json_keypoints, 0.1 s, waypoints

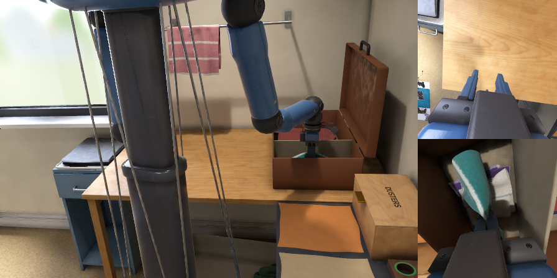R 470 -363 851, -3 0 -100, 99 14 -3, 8. L 341 358 982, 20 4 -98, 20 -98 1, 41. Base. Camera -895 -507 1516, 85 37 -38, 37 -93 -8
{"right": {"points": [473.4, -362.6, 971.3, 455.8, -365.0, 851.8, 483.3, -361.1, 850.9]}, "left": {"points": [316.8, 354.0, 1099.5, 347.5, 328.4, 982.3, 335.0, 388.3, 981.9]}, "base": [0.0, 0.0, 0.000]}

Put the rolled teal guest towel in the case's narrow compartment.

{"right": {"points": [470.8, -363.4, 965.1, 448.0, -367.0, 846.6, 473.7, -363.3, 844.4]}, "left": {"points": [316.5, 354.2, 1099.9, 347.8, 328.3, 982.9, 335.1, 388.2, 982.3]}, "base": [-0.3, 0.0, 0.000]}
